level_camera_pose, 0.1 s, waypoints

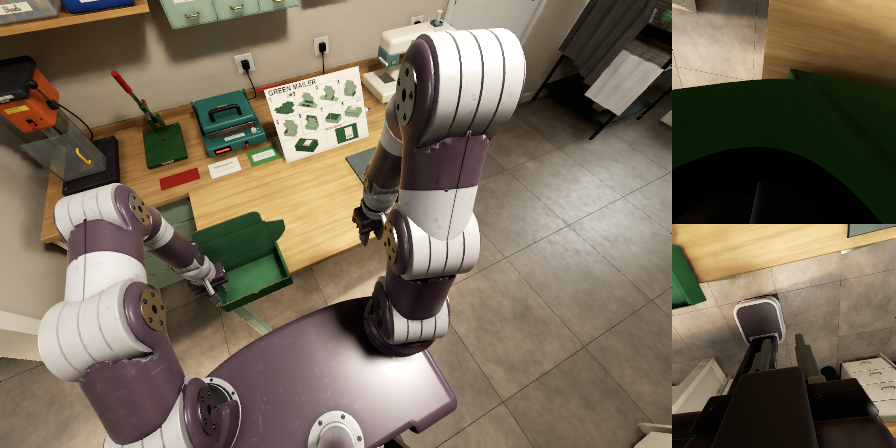R 92 609 346, 0 100 -1, 91 0 42, 32. L -362 814 270, 0 100 -1, 90 1 43, 13. Base. Camera 868, 0 85 53, 100 0 0
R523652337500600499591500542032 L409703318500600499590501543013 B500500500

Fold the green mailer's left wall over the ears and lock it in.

R522652336501600499590500543032 L409703317500600499590501544005 B506487500
